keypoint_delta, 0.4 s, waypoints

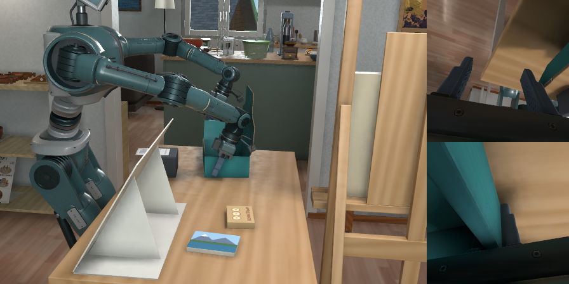R 18 568 1593, -37 93 -2, 6 0 -100, 9. L -7 472 1971, -41 91 -3, 6 0 -100, 66. Base. Camera 590, 1 28 96, 100 -2 0

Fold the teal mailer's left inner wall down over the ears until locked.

R501510500488495493488495502 L508478405499500501501500501 B500500500
